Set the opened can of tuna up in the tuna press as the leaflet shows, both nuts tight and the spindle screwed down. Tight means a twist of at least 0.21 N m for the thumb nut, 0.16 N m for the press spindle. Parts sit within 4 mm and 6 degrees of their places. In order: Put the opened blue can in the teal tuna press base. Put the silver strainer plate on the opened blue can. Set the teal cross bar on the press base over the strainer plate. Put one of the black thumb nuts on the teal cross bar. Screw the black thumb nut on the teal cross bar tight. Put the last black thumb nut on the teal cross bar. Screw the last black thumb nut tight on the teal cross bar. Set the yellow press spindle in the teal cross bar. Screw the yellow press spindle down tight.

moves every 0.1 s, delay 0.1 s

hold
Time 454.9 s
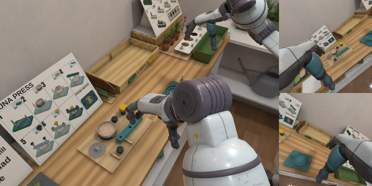C545 R567640474500600500425500566119t521487652i530630654m506630655e660650516 L506632343500600500576500435119t521514652i530370654m506370654e556647240

hold
Li501500500m501500500
Li503500500m502500500
Li503500500m503500500
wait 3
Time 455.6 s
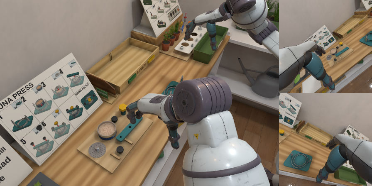C545 R567640474500600500425500566119t521487652i530630654m506630655e660650516 L506632343500600500576500435119t521514652i533371654m508370654e556647240

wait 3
L499501500
hold
L497502499
L496503499501500499500
L495505498e500505499
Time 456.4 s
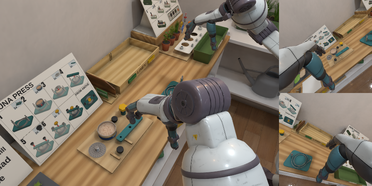C545 R567640474500600500425500566119t521487652i530630654m506630655e660650516 L505632342500600500576500435119t521514652i533371654m509370654e556648240

L494506498501500499500e501504498
L493507498502500499500e501505498
L492508499502500499500
L491510499502500498500
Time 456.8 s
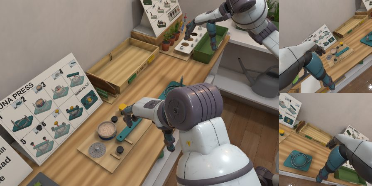C545 R567640474500600500425500566119t521487652i530630654m506630655e660650516 L503634342501600502576500435119t521514652i533371654m509370654e556650240

L490511499502500498500e499507500
L489511499502501498500e500509498
L489511499502501499500e499510499
L488513500502500498500e498510500
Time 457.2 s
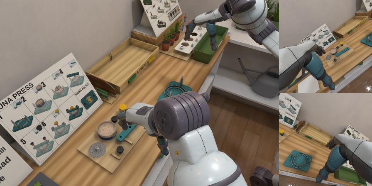C545 R567640474500600500425500566119t521487652i530630654m506630655e660650516 L499639342504600506575500434119t521514652i533371654m509370654e556653240

L488515501502500498500e498511500
L487516503503501498500e497512501
L487516504503502498500e495513503
L486517504503501498500e494514503
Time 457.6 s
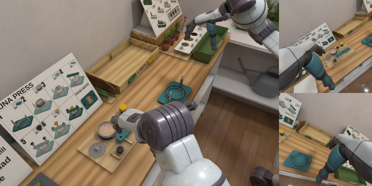C545 R567640474500600500425500566119t521487652i530630654m506630655e660650516 L494644342507599509575501434119t521514652i533371654m509370654e555658240

L486519506502501498500e495514504
L486519508503502498500e493512505
L486520509502502498500i501500500e494513504
L486519510503502498500e494514507
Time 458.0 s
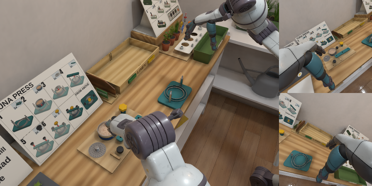C545 R567640474500600500425500566119t521487652i530630654m506630655e660650516 L488653345511599513573500432119t521514652i533371654m509370654e553663241

L486520512502502498500
L486521515502503499500
L486520518502503499500
L487521518502503499500e497496502
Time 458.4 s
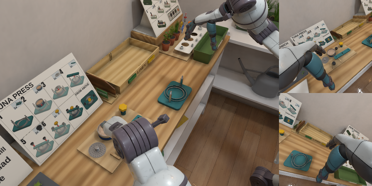C545 R567640474500600500425500566119t521487652i530630654m506630655e660650516 L483661351514598515570501429119t521514652i534371654m509370654e547672246

Re500499501 L488519519502503499500e500486499
L489517518502503500500e497491502
L490519521502503500500e492503509
L489520522501503500500e491502510
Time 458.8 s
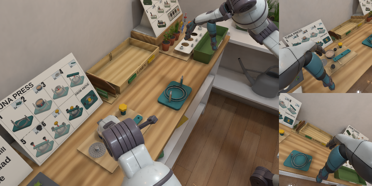C545 R567640474500600500425500566119t521487652i530630654m506630655e660649516 L478669359516597517567502426119t521514652i534371654m509370654e545672249

L489518523501503500500e491502511
L491516523500504501500e489501514
L492515523500504501500e490501513
L492514523500504501500e491498512
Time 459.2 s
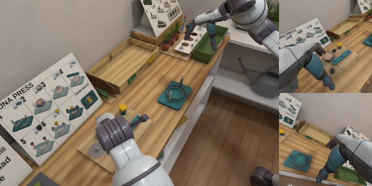C545 R566640474500600500425500566119t521487652i530630654m506630655e660650516 L474676367517597516563502423119t521514652i534371654m509370654e540673255

L493515524500503501500e490498514
L493513524499503502500e491497513
L493513522499503502500e491495513
L493510521499503503500e492493512
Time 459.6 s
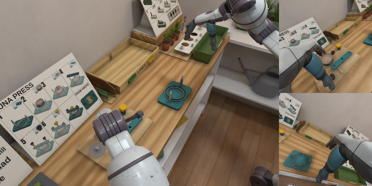C545 R567640474500600500425500566119t521487652i530630654m506630655e660649516 L471682377517598514559502419119t521514652i534371654m509370654e536672261

L494510520499503503500e493492511
L494508519499503503500e492491513
L494508517498503503500e492491513
L494507516498503503500e493491512
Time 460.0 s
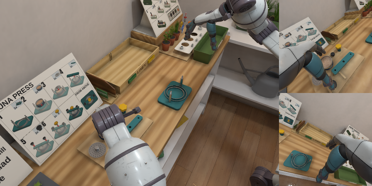C545 R567640474500600500425500566119t521487652i530630654m506630655e660649516 L468686385514598512555502417119t521514652i534371654m509370654e533669266

L494507514498502503500e495489509
L494504513498502503500e495490510
L494504512498502504500e496490508
L494504510498502504500e496490508
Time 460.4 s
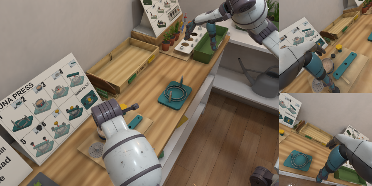C545 R567640474500600500425500566119t521487652i530630654m506630655e660650516 L465688391511599508552501415119t521514652i534371654m509370654e530665271

L494504509498501503500e496490508
L494502508498501503500e497490506
L494502506498501503500e497491506
Re501499501 L495501505498501503500e498491505
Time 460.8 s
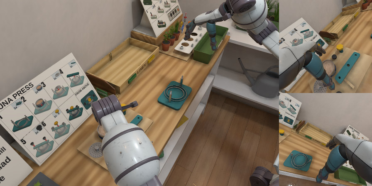C545 R567640475500600500425500566119t521487652i530630654m506630655e660650516 L462690395506600504550501413119t521514652i534371654m509370654e529661275

L495501504498501503500e499490505
L495500504e499492504
L496500503499501502500e499493504
L497501502499500502500e499495503
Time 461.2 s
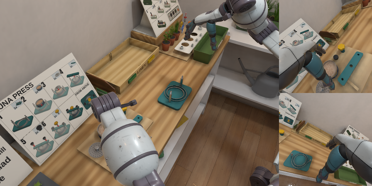C545 R567640474500600500425500566119t521487652i530630654m506630655e660649516 L460690397503600502549500413119t521514652i534371654m509370654e528657277

L497500501499500502500e500494502
L497500501
L498501500499500501500
hold
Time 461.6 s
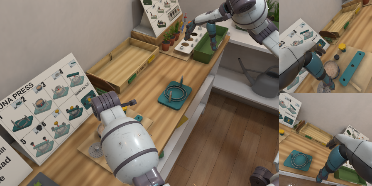C545 R567640474500600500425500566119t521487652i530630654m506630655e660650517 L459690397501600501549500413119t521514652i534371654m509370654e528655278

L500500500
hold
hold
L500505500t500498501i500505501m500502500
L499510499t500495501i500509501m500506500
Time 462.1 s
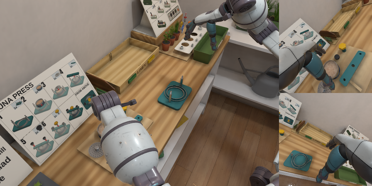C545 R567640474500600500425500566119t521487652i530630654m506630655e660649516 L459690397500600500549500413119t521514652i534371654m509370654e528655278

L499514498t500491501i500511500m500509500
L500514498t500489501i500510500m500510500
L500514499t500489501i500509500m500511500
L500514500500501500500i500510500m500511500
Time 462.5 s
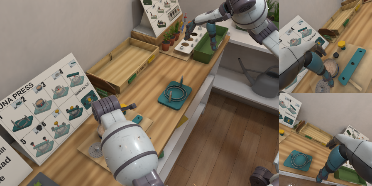C545 R567640474500600500425500566119t521487652i530630654m506630655e660649517 L459696397500600500549500413101t521504653i534385655m509381654e528657277

L500515500i500505500m500511500
L500515500t500498498i500505500m500505500
L500513500t500495499m500504500e501500499
L500511500t500492499m501500500
